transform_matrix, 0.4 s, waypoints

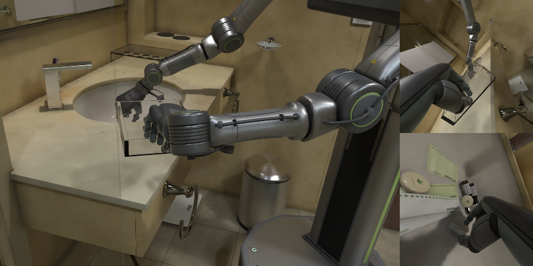R 504 -700 648, -11 -35 -93, 99 3 -13, 15, tips 18 32 148, 18 79 149, 8 52 88, -12 48 78, -25 46 70. L 623 -89 883, 5 -53 -84, 40 78 -47, 1, tips 18 -45 148, 25 -64 149, 5 -63 148, -15 -62 144, -33 -61 130. Camera 950 582 1294, -48 -76 -45, -86 50 7
right matrix: -0.069 0.991 -0.112 0.504 0.935 0.025 -0.353 -0.700 -0.347 -0.129 -0.929 0.648; gripper: 0.015; thumb: 0.018 0.032 0.148; index: 0.018 0.079 0.149; middle: 0.008 0.052 0.088; ring: -0.012 0.048 0.078; little: -0.025 0.046 0.070
left matrix: -0.915 0.401 0.047 0.623 0.316 0.784 -0.534 -0.089 -0.251 -0.474 -0.844 0.883; gripper: 0.001; thumb: 0.018 -0.045 0.148; index: 0.025 -0.064 0.149; middle: 0.005 -0.063 0.148; ring: -0.015 -0.062 0.144; little: -0.033 -0.061 0.130

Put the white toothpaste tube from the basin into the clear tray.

right matrix: -0.060 0.992 -0.114 0.502 0.936 0.016 -0.353 -0.705 -0.348 -0.127 -0.929 0.624; gripper: 0.016; thumb: 0.018 0.031 0.148; index: 0.018 0.080 0.149; middle: 0.008 0.051 0.088; ring: -0.012 0.047 0.078; little: -0.025 0.046 0.071
left matrix: -0.915 0.401 0.045 0.623 0.313 0.776 -0.547 -0.089 -0.255 -0.486 -0.836 0.885; gripper: 0.000; thumb: 0.020 -0.077 0.134; index: 0.024 -0.049 0.142; middle: 0.005 -0.057 0.146; ring: -0.013 -0.052 0.139; little: -0.033 -0.062 0.130
